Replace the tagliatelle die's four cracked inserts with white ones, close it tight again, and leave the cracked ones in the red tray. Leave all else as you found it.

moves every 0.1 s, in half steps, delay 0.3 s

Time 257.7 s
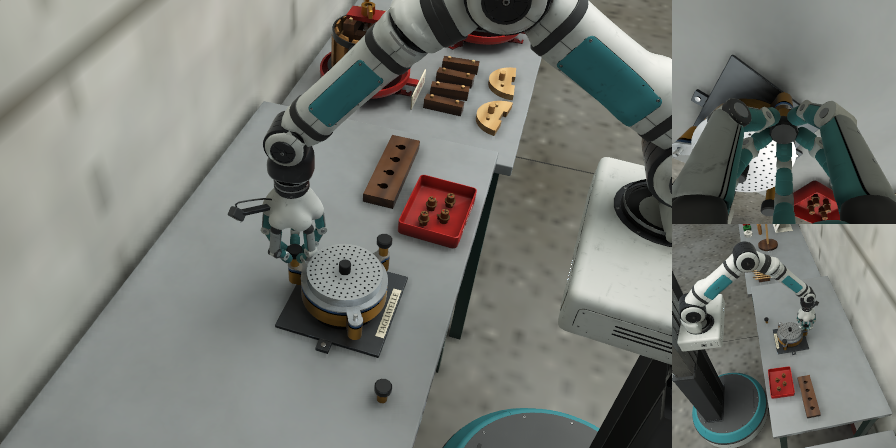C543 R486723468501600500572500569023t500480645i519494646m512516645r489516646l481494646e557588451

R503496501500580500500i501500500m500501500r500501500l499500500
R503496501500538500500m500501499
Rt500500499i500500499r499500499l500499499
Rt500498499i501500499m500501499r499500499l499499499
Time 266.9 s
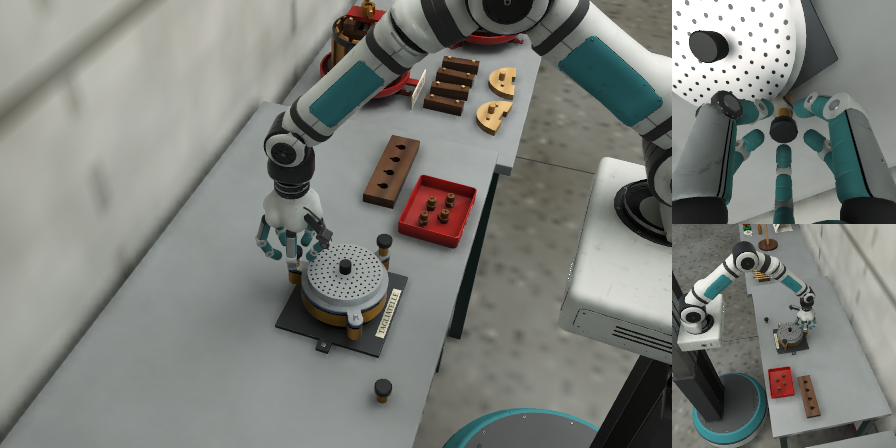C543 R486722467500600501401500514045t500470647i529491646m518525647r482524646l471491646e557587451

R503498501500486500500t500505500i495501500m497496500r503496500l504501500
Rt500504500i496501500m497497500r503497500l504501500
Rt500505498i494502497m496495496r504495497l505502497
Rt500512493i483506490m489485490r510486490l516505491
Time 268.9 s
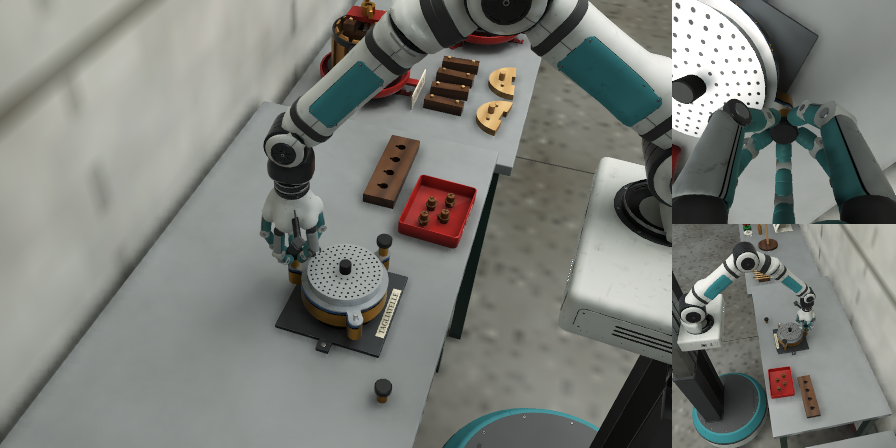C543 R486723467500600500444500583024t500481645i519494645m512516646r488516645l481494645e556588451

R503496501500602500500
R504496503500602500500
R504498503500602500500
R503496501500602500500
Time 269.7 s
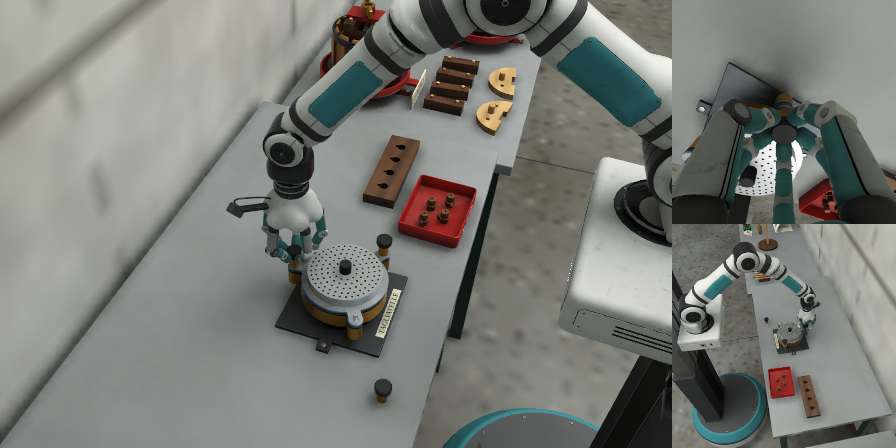C543 R486723467501600500580500561024t500480645i519494645m512516646r488516645l481494645e556588452

R503498501500560500500
R503498501500522500500t500500499m500501499r499500499l500500499
R503498501500504500500t500500499i501501499r499500499l500499499
Rt500498499i503500499m501502499r498501499l498499499
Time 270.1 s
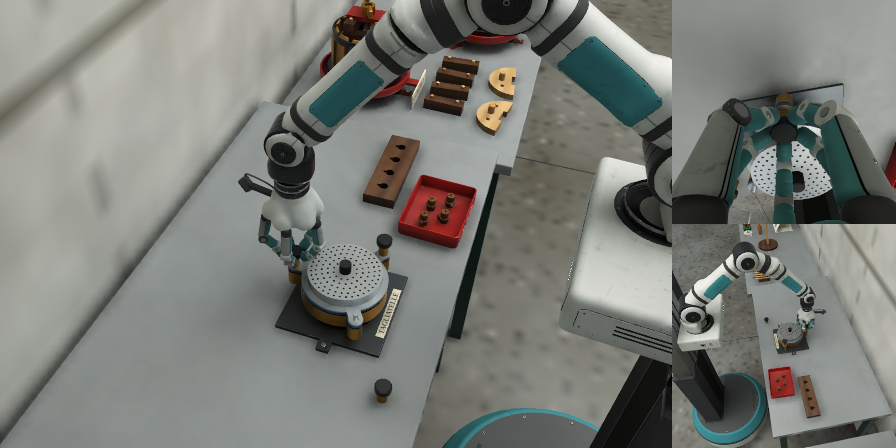C543 R486723467500600500600500503028t500478646i520492646m513517646r488518646l479494646e557588451

Rt500493500i508498500m504507500r495505500l493497500
R503492501500498500500t500490501i509497501m506508501r494507501l490496501
R503472501500494500500t500492501i507498501m504506501l493497501
R505454497500482500500t500496501
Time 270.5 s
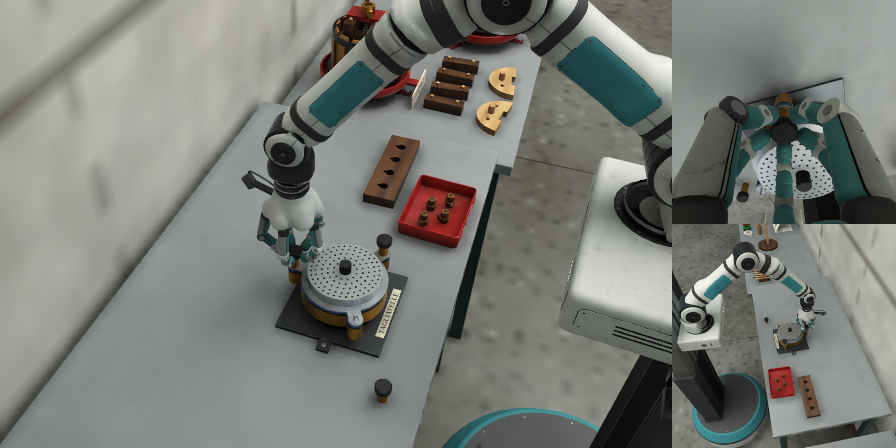C543 R486723468500600500600500501033t500476645i523492645m514519645r486519645l477493645e557588451

R515446485500456500500
R525450469500432500500
R532464454500412500500
R538480444500402500500
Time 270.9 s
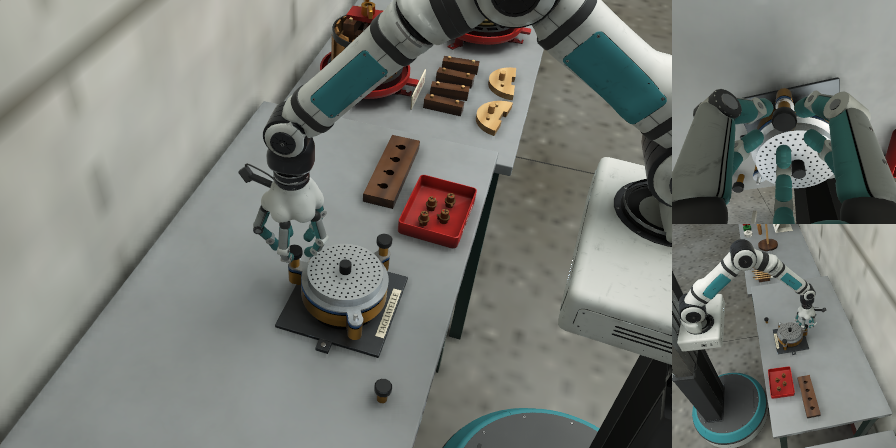C543 R487715466500600500598500518047t500468647i530490646m518525646r481525646l470490646e560583450

R541490440499400498500
R543494439499400498500
R543498439500398500500
R544498441498398501500
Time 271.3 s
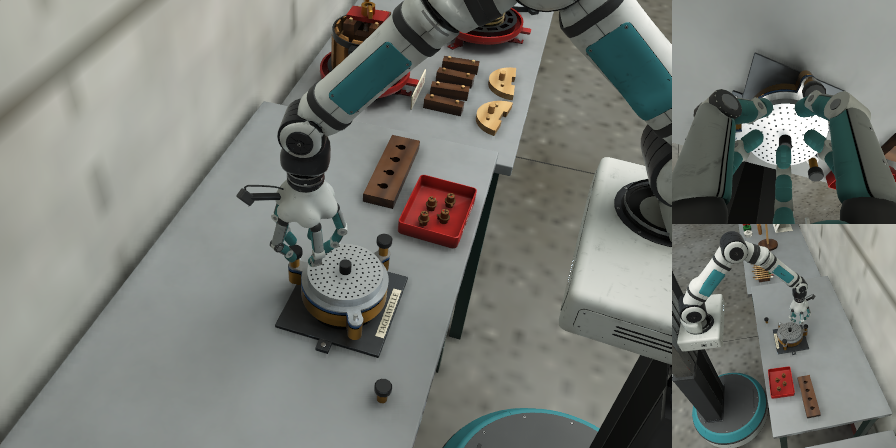C543 R494710455500600501565499576047t500468647i530490646m518525646r481525646l470490646e566575444

R544498441499398498500
R543498439499400498500
R543498439500400500500
R543498439498398501500
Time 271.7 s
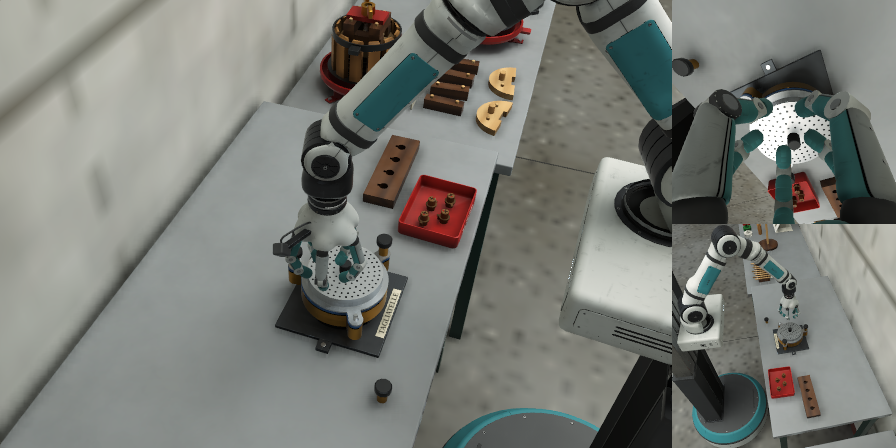C543 R503710441500600501494499600047t500468647i530490646m518525646r481525646l470490646e571571438

R543498439497398499500
R543500439499400498500
R541502440500400500500
R542508442500398500500
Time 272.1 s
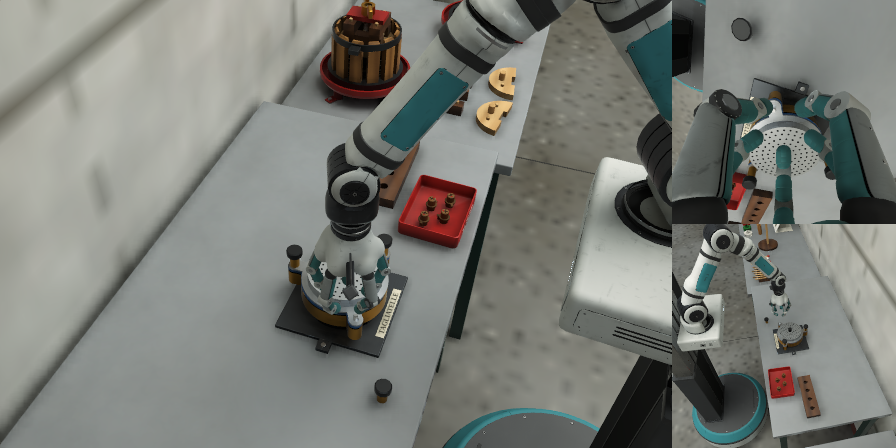C543 R512710428500600500427500569047t500468647i530490646m518525646r481525646l470490646e576567432

R539520446500398500500
R537534449499400498500
R530552457499406498500
R523564470498422501500
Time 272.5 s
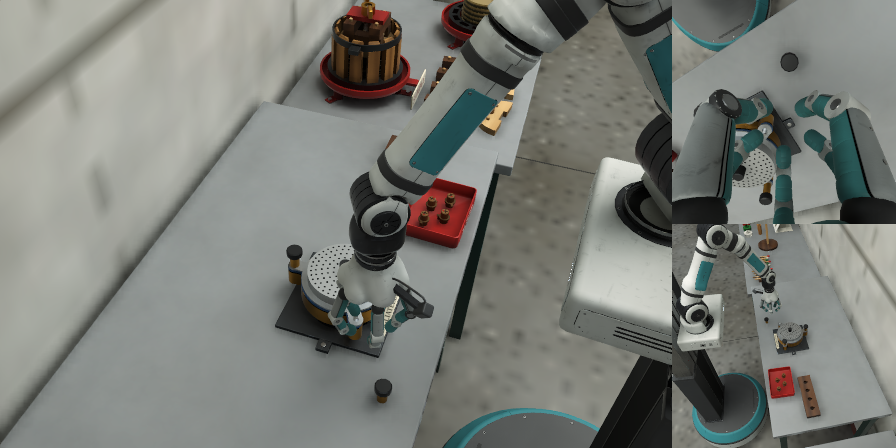C543 R520712415500600501400500500047t500468647i530490646m518525646r481525646l470490646e578566426

R516562483498454501500
R508546494500482500500
R504522500
hold
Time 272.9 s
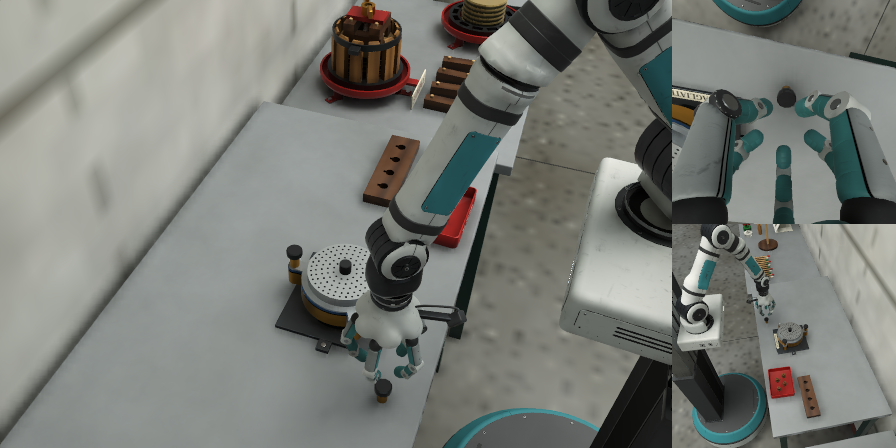C543 R525725408500600500415500447047t500468647i530490646m518525646r481525646l470490646e571572420

R503498501498500501500
hold
hold
R501512502
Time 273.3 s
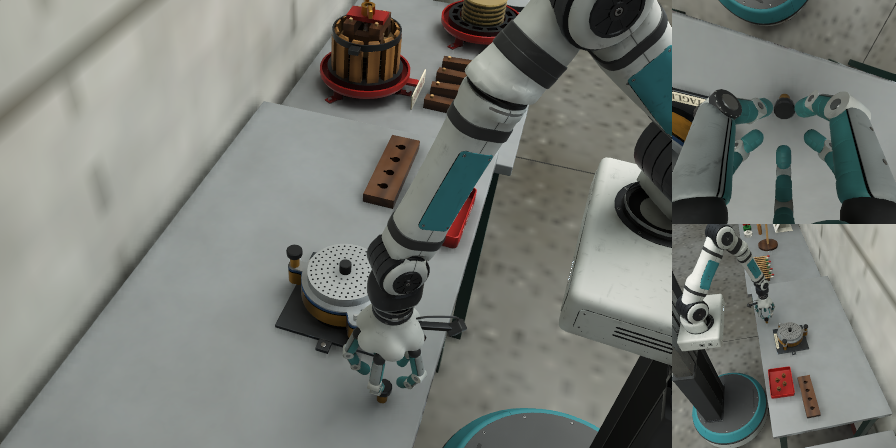C543 R525728408500600500416500446047t500468647i530490646m518525646r481525646l470490646e569574420

R503528501t500502499i499500500m499499500r501499500
R503540501t500506499i496501500m497496500r503497500l504501500
R503544501t500509500i492502500m495494500r505494500l507502500
R504538503t500510500i490503500m494492500r506492500l510503500
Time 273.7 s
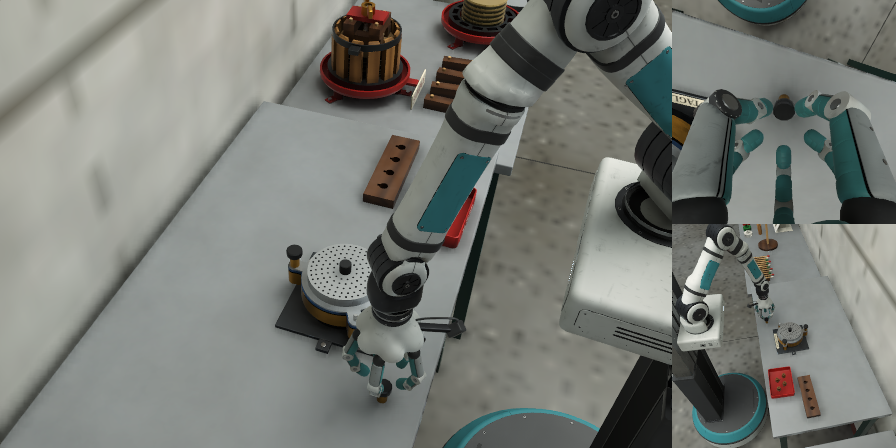C543 R525731408500600500416500446047t500468647i530490646m518525646r481525646l470490646e567576419

R504526503t500502500i497501500m499499500r502498500l503501500
R503512501t500505497i491503496m494492496r506492496l508503496
Rt500513494i482506490m488484490r511484490l518506491
Rt500520490i473509483m483476483r517477483l526509484
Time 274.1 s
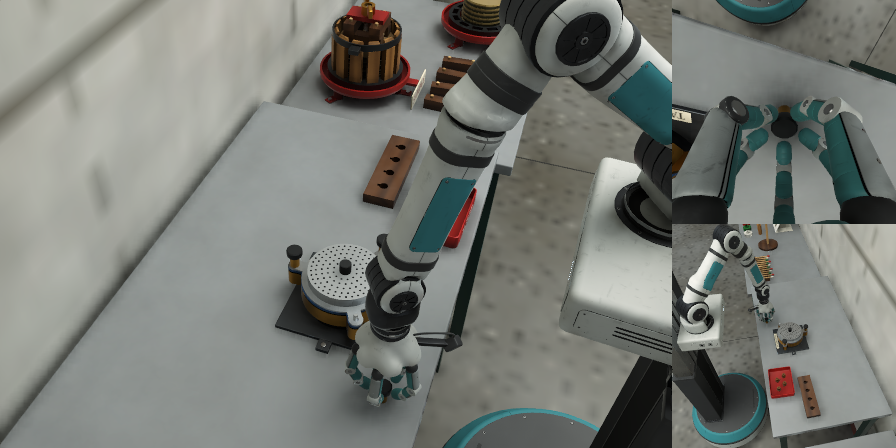C543 R525740408500600500416500446030t500478646i522493647m513519647r486519647l478492646e562582418

Rt500519490
hold
hold
R503482501500498500500
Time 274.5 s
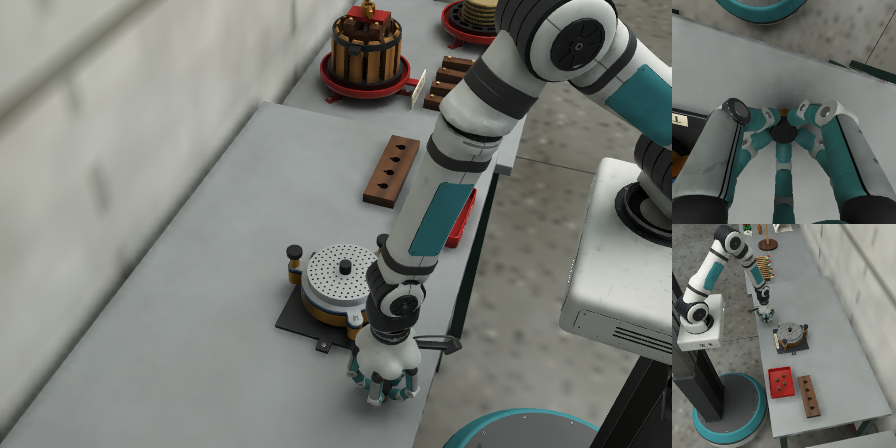C543 R525740408500600500416500446024t500480645i519494645m511516645r488516645l481493644e561582418

R503466501500490500500
R502444504500462500500
R500428504500434500500
R500420509500416500500
R498422513500406500500
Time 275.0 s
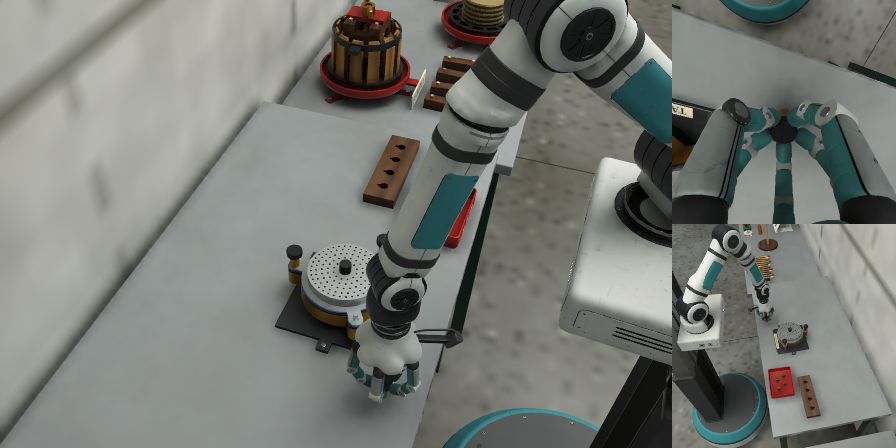C543 R525734408500600500424500436024t500480645i519494645m511516645r488516645l481493644e565578419

R495424521500402500500
R492430527500404500500
R486440539500408500500
R482452548502408499500
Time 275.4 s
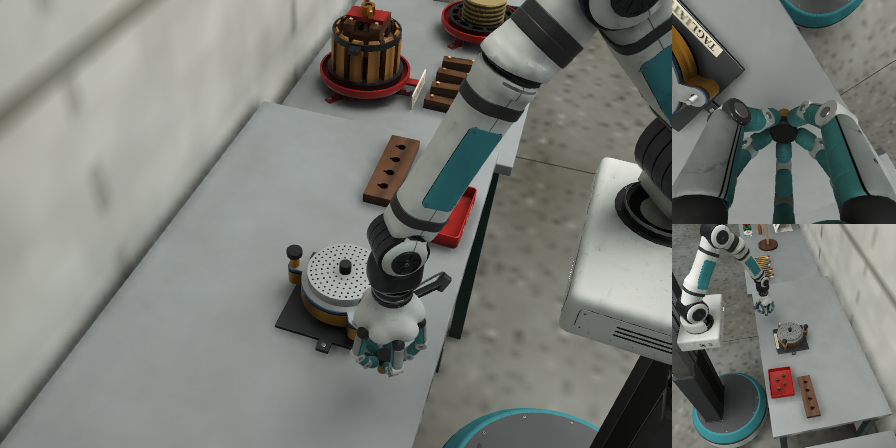C543 R524717410500600500480499402024t500480645i519494645m511516645r488516645l481493644e577568423

R479468556502410499500
R478486561500412500500
R475500565500414500500
R475508565501412502500
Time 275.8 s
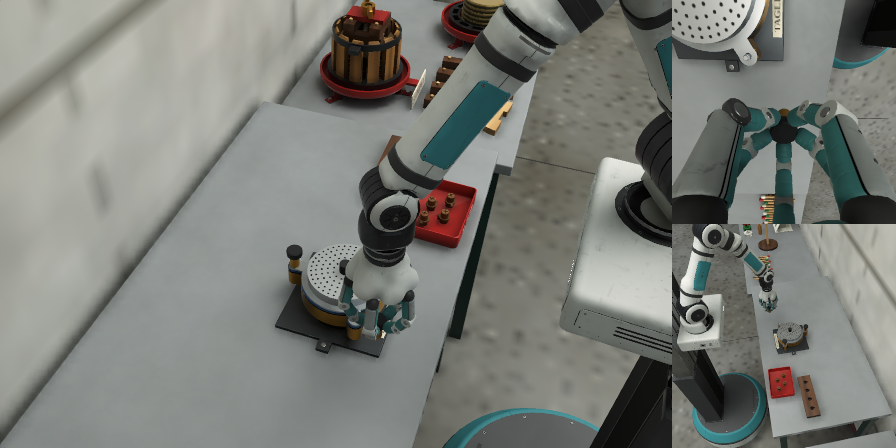C543 R520707420500600500546500411024t500480645i519494645m511516645r488516645l481493644e582564429

R480518558501416502500
R488534538501432502500
R496546518500452500500
R501540506500476500500
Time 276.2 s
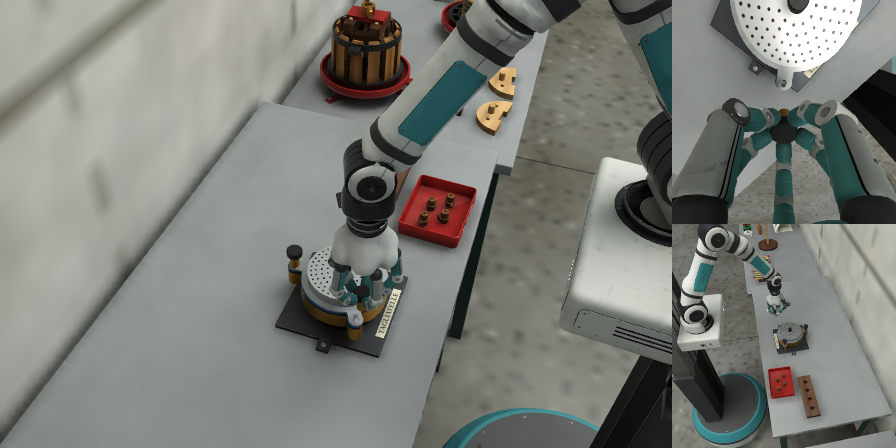C543 R515709433500600500590500456024t500480645i519494645m511516645r488516645l481493644e578566435

R502526504
R503512501
R503502501501500502500
hold
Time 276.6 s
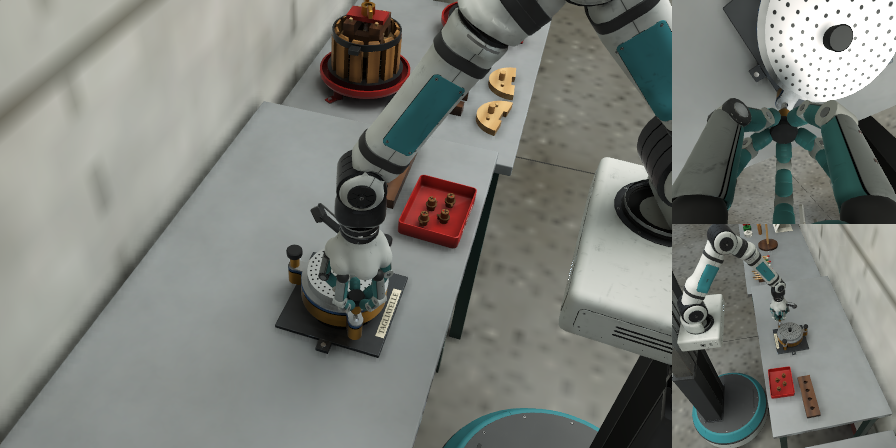C543 R514717435501600500597499477024t500480645i519494645m511516645r488516645l481493644e571570436

hold
R503498501t500519489i476507485m486478484r516480485
R504502500
R504504500
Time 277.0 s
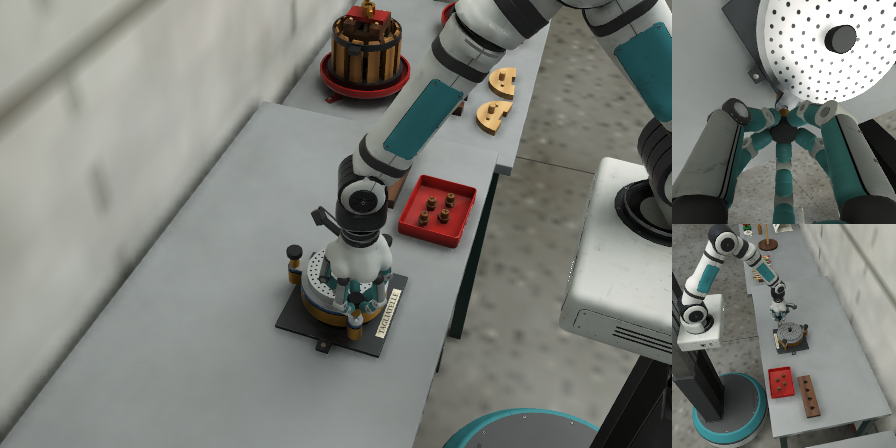C543 R514718435500600500597500477024t500480645i519494645m511516645r488516645l481493644e571571435

R503506501
R503508501
R503510501
R503510501
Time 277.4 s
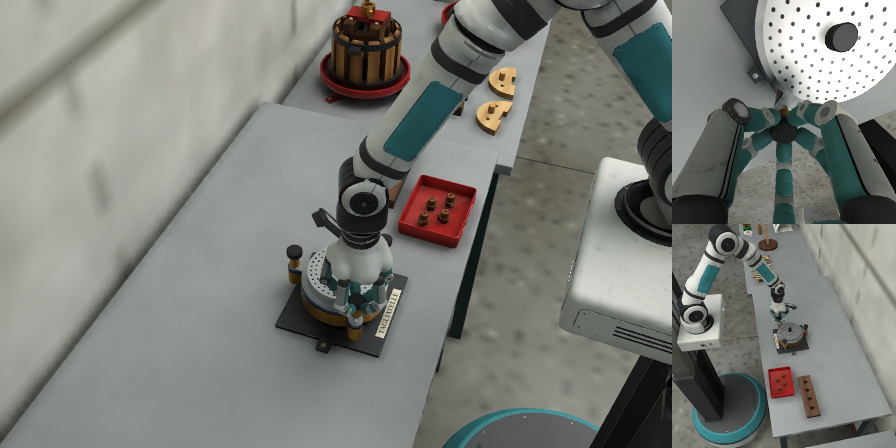C543 R514719435500600500597500477024t500480645i519494645m511516645r489516645l481494644e570571435

R503510501
R504508503
R503498501
hold
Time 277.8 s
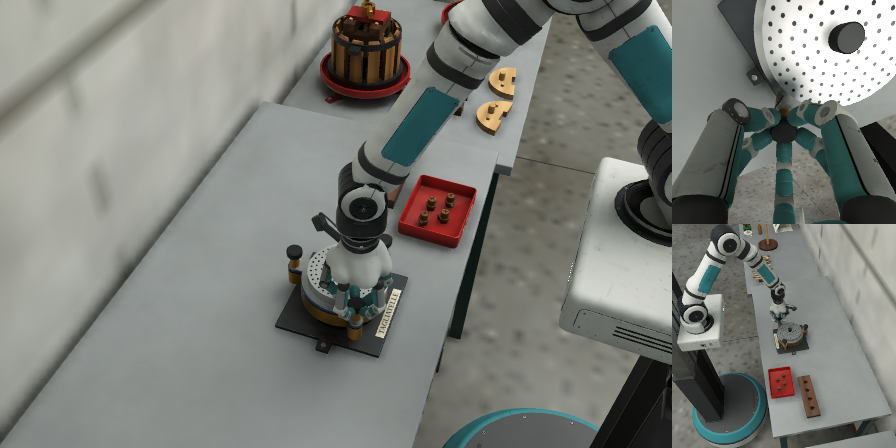C543 R514722435500600500597500477024t500480645i519494645m512516645r489516645l481494644e569573435

hold
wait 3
R503498501500544500500
R503498501500588500500
R503498501500604500500
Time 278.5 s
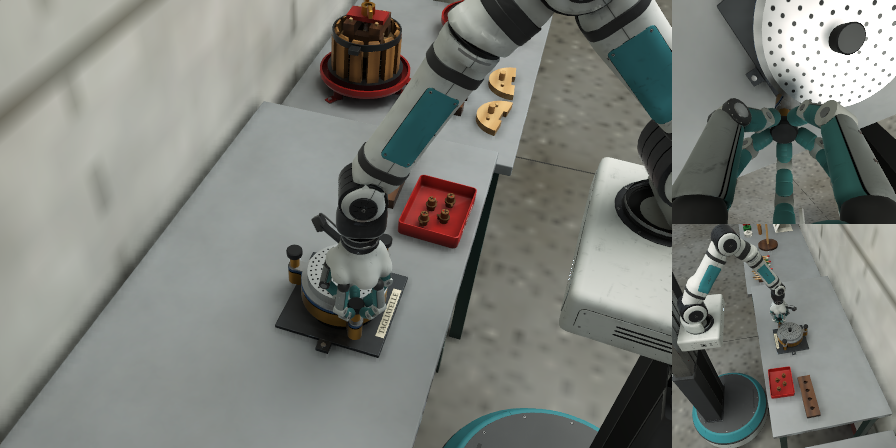C543 R514721435500600500597500477024t500480645i519494645m512516645r489516645l481494644e569573435

R503498501500606500500
R503498501500606500500
R503500501498606501500t500519488m484478483
R503500501498608501500
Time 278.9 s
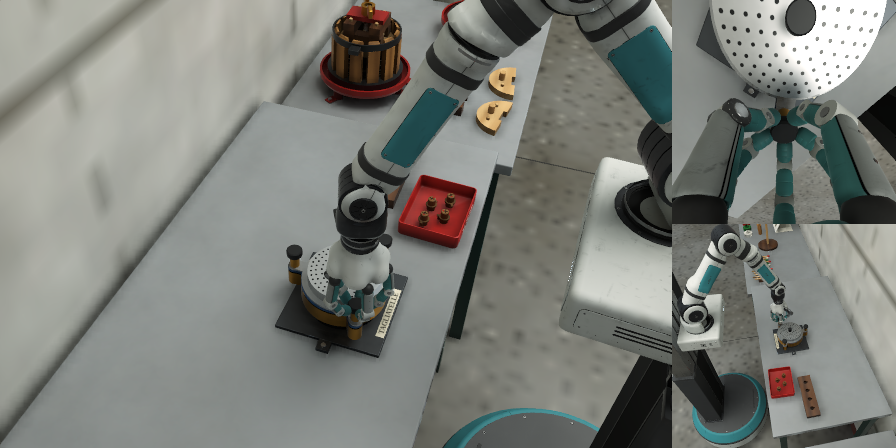C543 R514721435500600500567500426024t500480645i519493645m512516645r489516645l481494644e569573435

R503498501500608500500
R503498501500606500500
R503500501500606500500
R503500501500606500500
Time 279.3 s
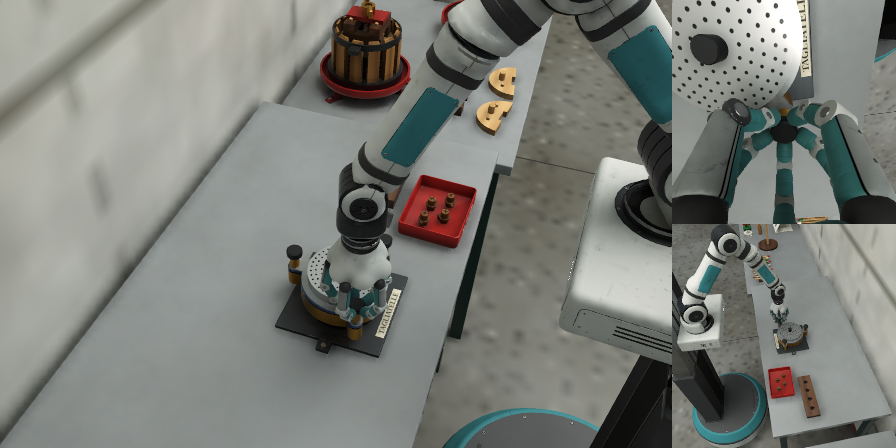C543 R514722435500600500494500400024t500480645i519493645m512516645r489516645l481494644e569573435

R503500501500606500500
R503500501500608500500
R503500501500608500500i476508484r515479484l524506485
R503500501498606501500
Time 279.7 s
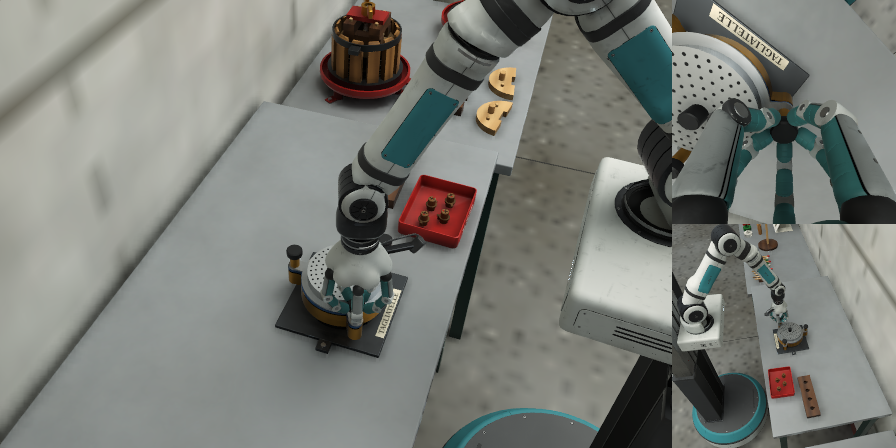C543 R514722435500600500425500434024t500480645i519494645m512516645r489516645l481494644e569573435

R503500501498606501500
R503500501500606500500
R503500501500606500500
R503500501500606500500
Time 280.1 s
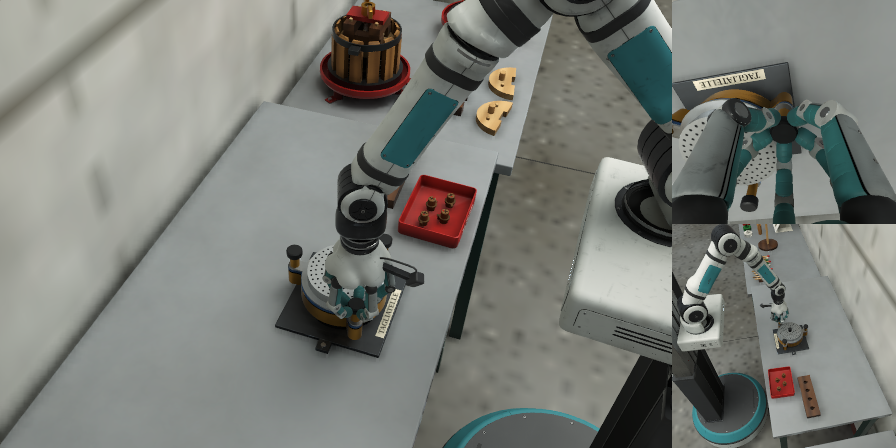C543 R514722435500600500400500507024t500480645i519494645m511516645r489516645l481494644e569573435

R503500501500608500500
R503500501500608500500
R503500501500606500500
R503500501500606500500
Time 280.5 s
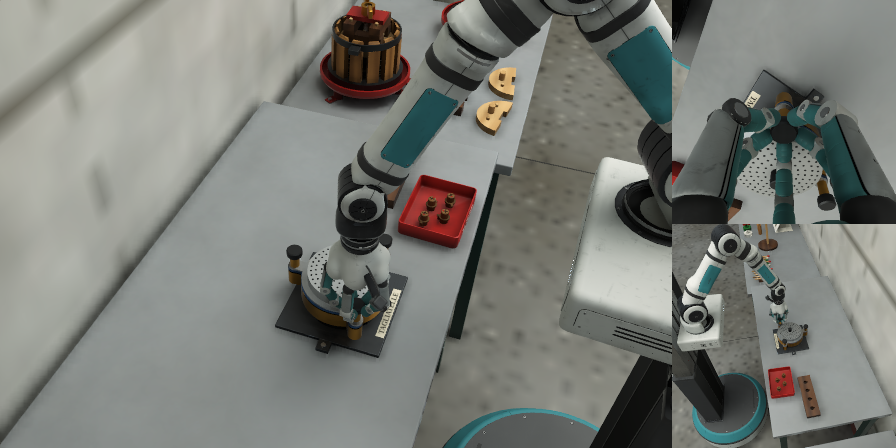C543 R514722435500600500435500576024t500480645i519494645m511516645r489516645l481494644e568573435

R503500501500606500500
R503500501500608500500
R503500501500608500500
R503500501501606502500t500517490i478507487m486480485r514481486l521506487
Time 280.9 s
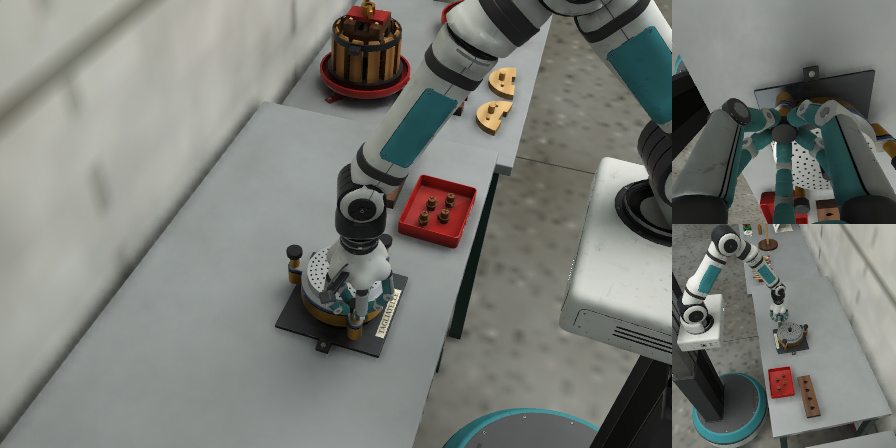C543 R514722435501600500508500600024t500480645i519494645m511516645r489516645l481494644e568573435

R503500501501606502500t500508496i490503495m493490494r507491495l510503495
R503500501500606500500t500499500i499500500m500499500r500499500l501500500
R503500501500580500500i501500500m500501500r499500500l499500500
R503502501500538500500r499500500
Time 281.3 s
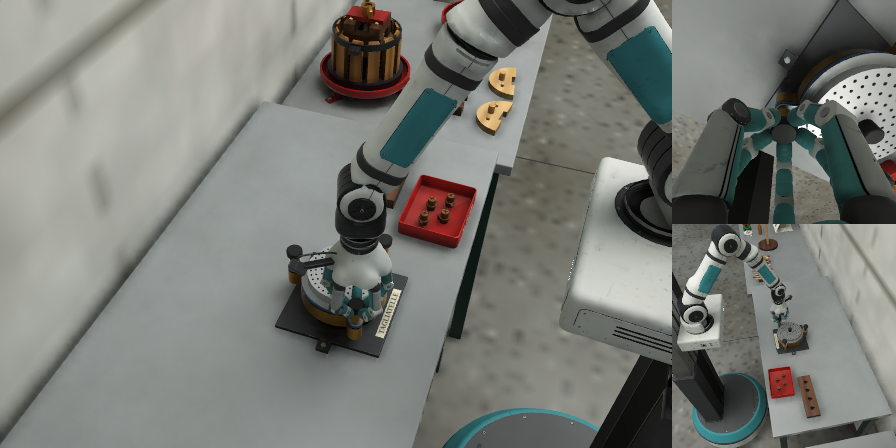C543 R514722435500600500577500564024t500480645i519494645m511516645r489516645l481494644e569573435

Rt500500499i500500499m500501499r500500499l500500499
Rt500498499i501500499m500501499r499501499l499499499
Rt500494500i506498500m504505500r496505500l494497500
R503498501500494500500t500491502i509498501m505507501r494507501l491496502
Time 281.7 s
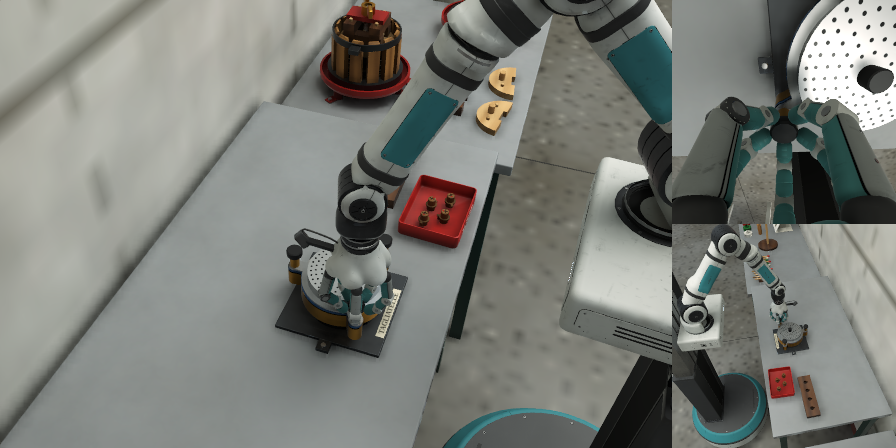C543 R514722435500600500597500523028t500478645i521493646m513518646r487518646l479494645e568573435

R503498501500460500500i508498501r495506501l492498502
R503498501500420500500t500496501i504499501l496499502
R503498501500398500500
R503498501500394500500
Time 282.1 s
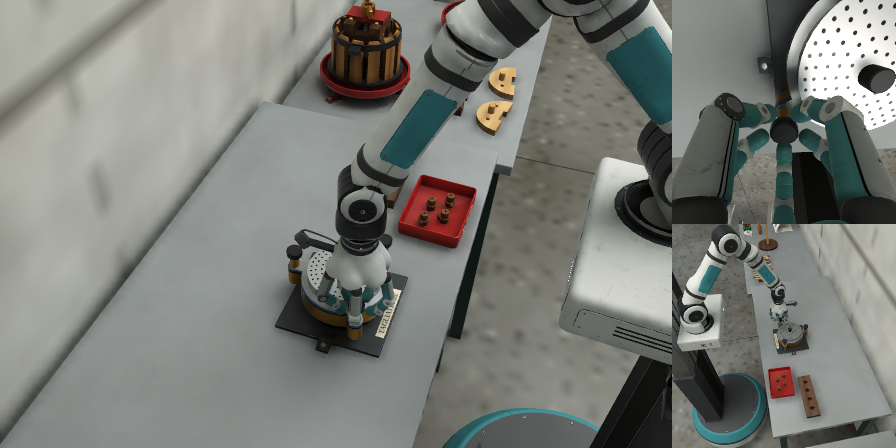C543 R514722435500600500596500528041t500471646i527491646m516523646r483523646l473491645e568573435

R503498501500394500500
R503498501498394501500
R503496501498392501500
R504496503500392500500
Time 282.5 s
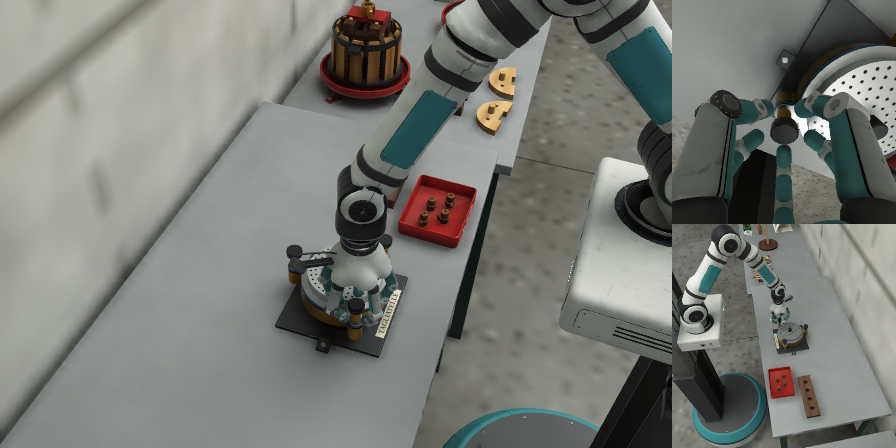C543 R514722435500600501552499585046t500469646i529491646m518525646r482525646l471490647e568573435

R504498503500394500500
R503498501500394500500
R501498502500394500500
R501498502500394500500
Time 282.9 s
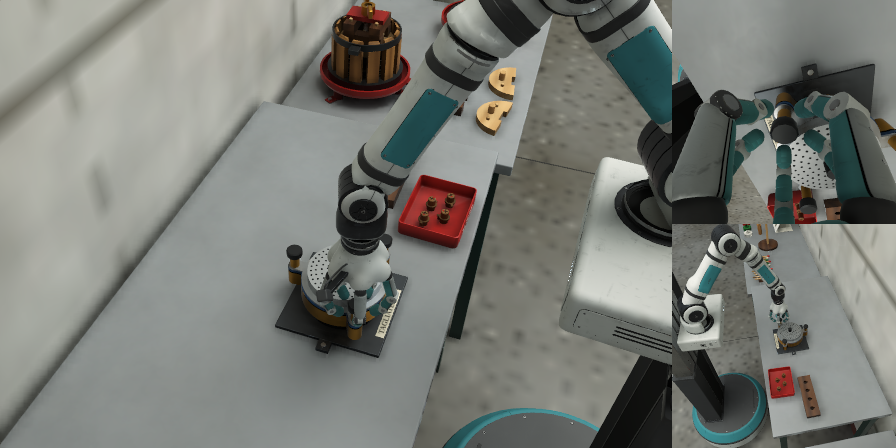C543 R514722435500600500475500597046t500469646i529491646m518525646r482525646l471490647e568573435

R503498501500394500500
R503498501500394500500
R503498501500394500500
R503498501500394500500
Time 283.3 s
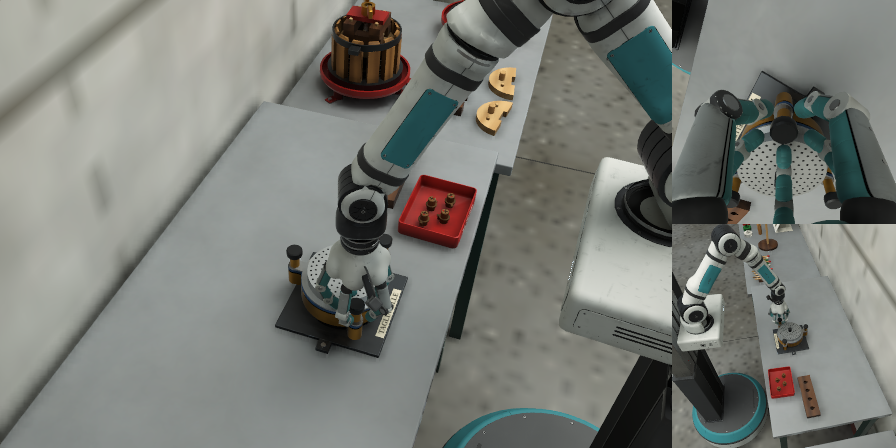C543 R514722435500600500414500551046t500469646i529491646m518525646r482525646l471490647e568573435

R503498501500394500500
R503498501500392500500
R503498501500392500500
R503498501500394500500
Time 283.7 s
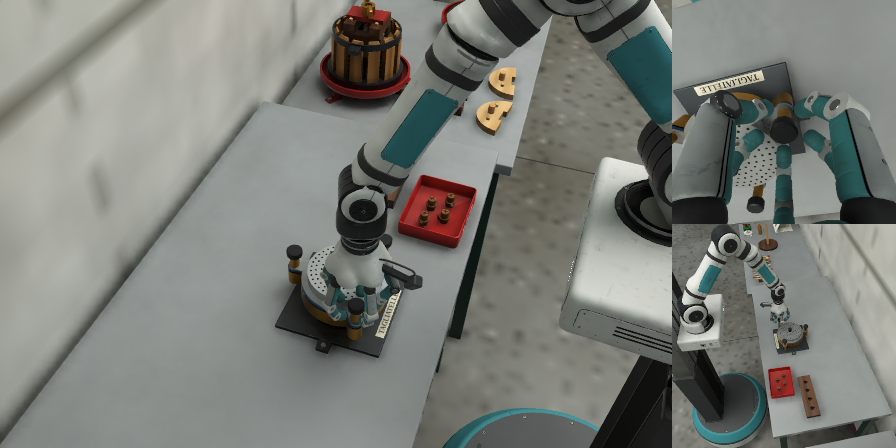C543 R514722435500600500403500475046t500469646i529491646m518525646r482525646l471490647e568573435

R503498501500394500500
R503498501500394500500
R503498501500394500500
R503498501500394500500
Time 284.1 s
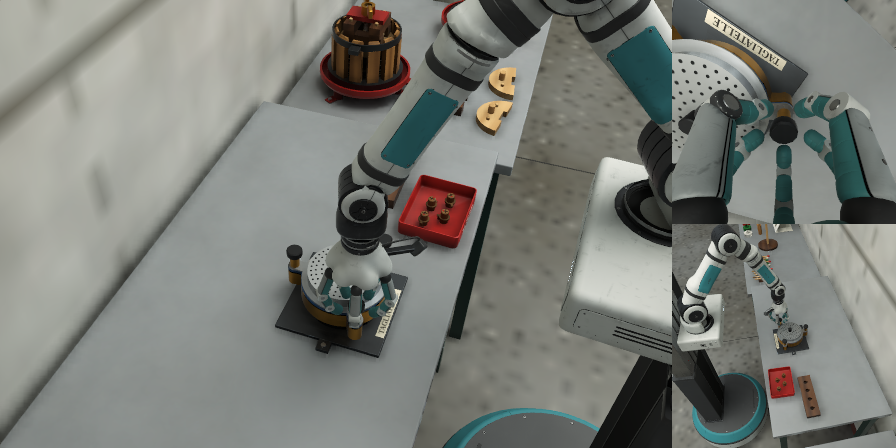C543 R514722435500600500450500413046t500469646i529491646m518525646r482525646l471490647e568573435

R503498501500394500500
R503498501500394500500t500503500i497501500m498497500r502498500l504502499
R503498501498394501500t500507500i493502500m496494500r504495500l508503500
R504498503498394501500t500510500i491503500m494492500r506492500l510503500
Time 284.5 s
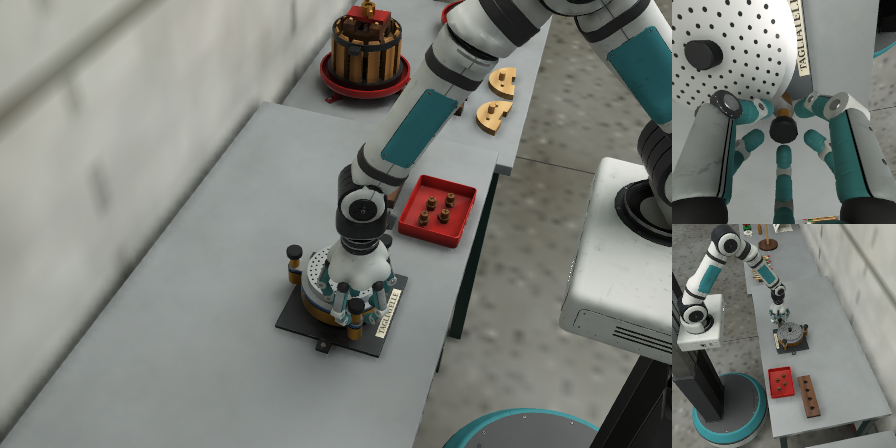C543 R514722435500600500527500404046t500469646i529491646m518525646r482525646l471490647e568573435

R504496503500394500500t500503500i498501500m499498500r502497500l502500500
R503496501500416500500t500507497i489503496m494491496r506491496l511503495
R503498501500460500500t500500501i498500500m499499500r501499500l501501500
R503500501500514500500t500499501i497501501m498497501r502498501l499500501
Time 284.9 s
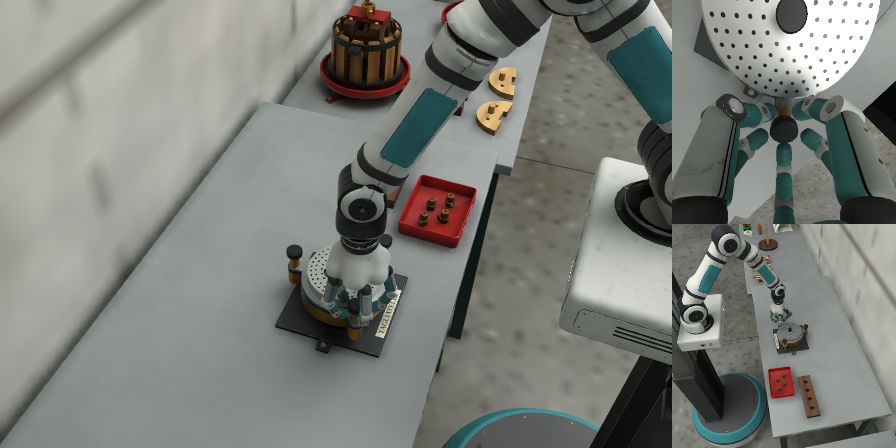C543 R514722435500600500587500451032t500477646i523493647m514520647r486520646l478493647e569573436

R503498501501566502500t500503498i495501497m497496498r503497498l506502497
R503498501501598502500t500512493i484505490m490486490r510487491l517506490
R503498501500606500500t500519489i475509482m484479482r515479483l526508482
R501498502500606500500i475509483r514479483l526508482
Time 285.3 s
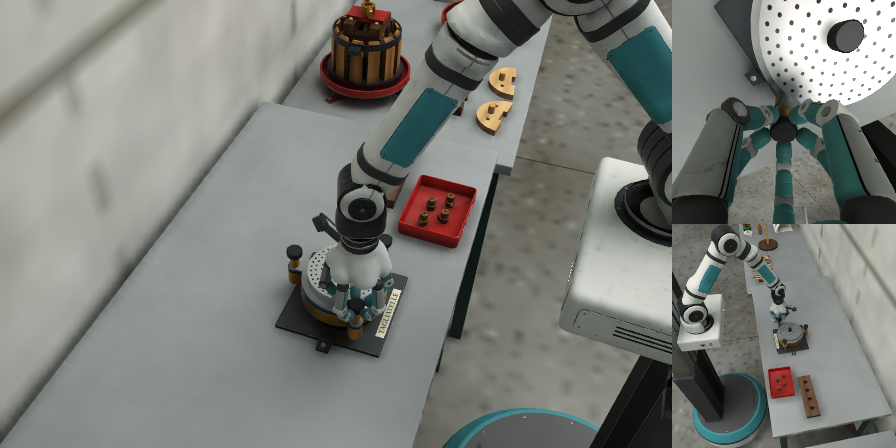C543 R514722435501600500594499465028t500477647i521493647m513517647r488518646l479493647e569573435

R503496501500606500500i476509484r514480484l526508483
R503496501500606500500
R503496501500608500500
R503496501500608500500
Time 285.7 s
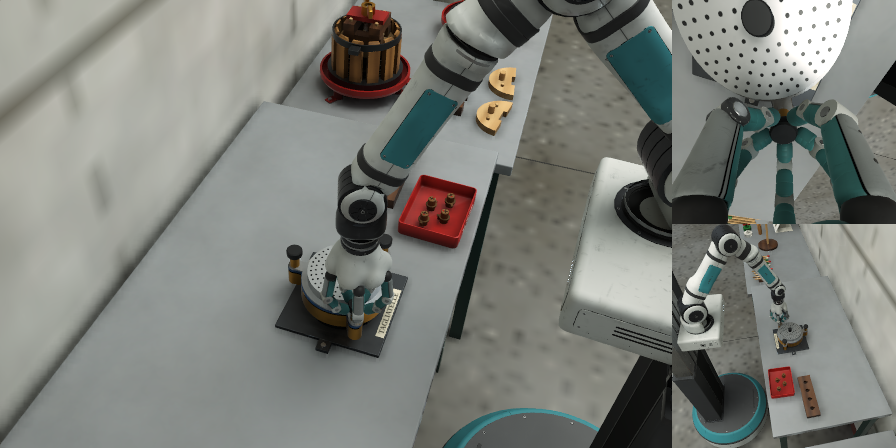C543 R514722435500600500542500409024t500480645i519493645m512515645r489516644l481494645e568573435

R503496501500606500500
R504496503500606500500
R504496503501606502500
R503496501501606502500
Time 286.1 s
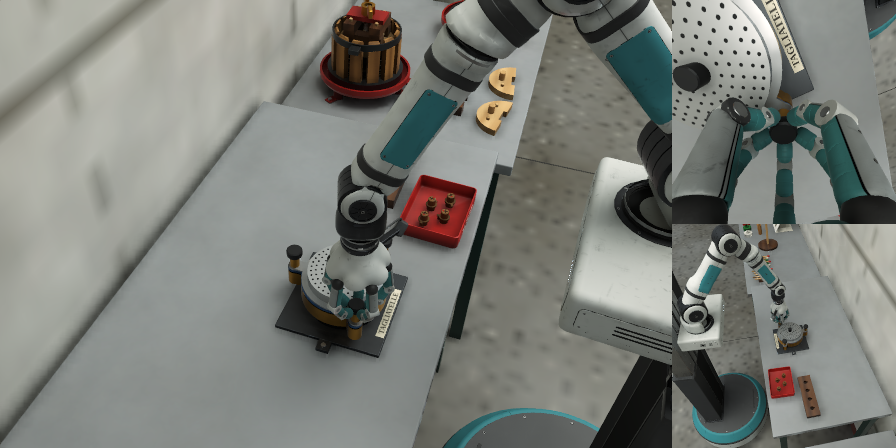C543 R514722435500600500464500407024t500480645i519493645m512515645r489516644l481494645e568573435

R503496501498606501500
R504496503498606501500
R504496503500608500500
R503496501500608500500
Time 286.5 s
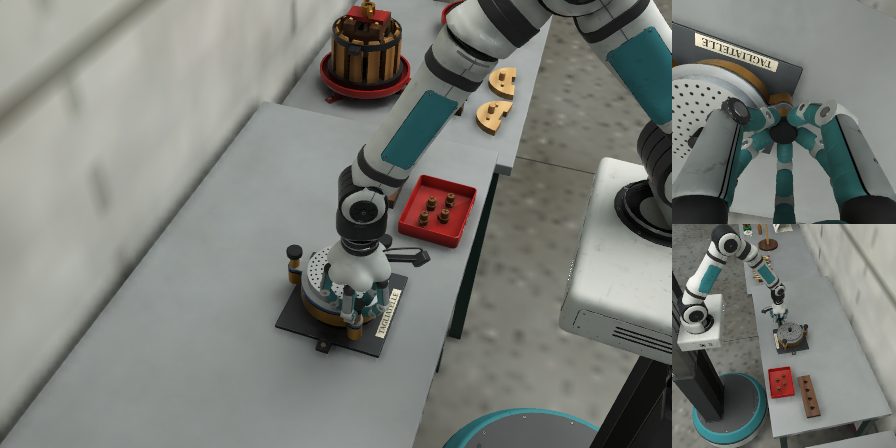C543 R514722435500600500409500459024t500480645i519493645m512515645r489516644l481494645e568573435

R503496501500606500500
R503496501500606500500
R503496501500606500500
R503496501500606500500
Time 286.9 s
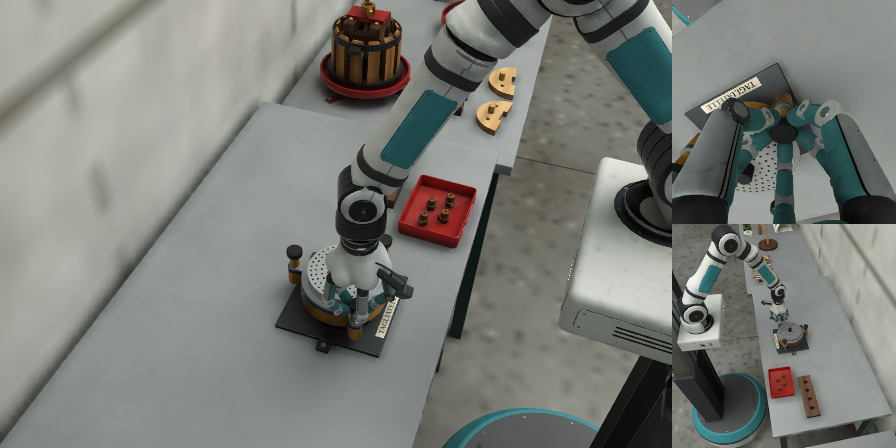C543 R514722435500600500407500537024t500480645i519493645m512516645r489516644l481494645e568573435

R504496500500606500500
R504496500501606502500
R503496501501606502500
R503496501500608500500
